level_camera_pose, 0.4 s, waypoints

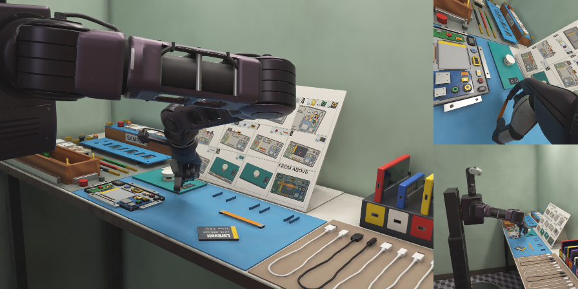R -76 354 979, -1 99 -14, 8 14 99, 25, tips 13 13 91, 14 64 91, 5 38 54, -8 35 49, -18 35 44. Base. Camera 387, 1 24 97, 100 -3 0
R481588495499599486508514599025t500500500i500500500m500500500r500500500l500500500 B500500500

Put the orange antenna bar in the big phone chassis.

R459589497504599490463511592010t500504499i501495499r500499501
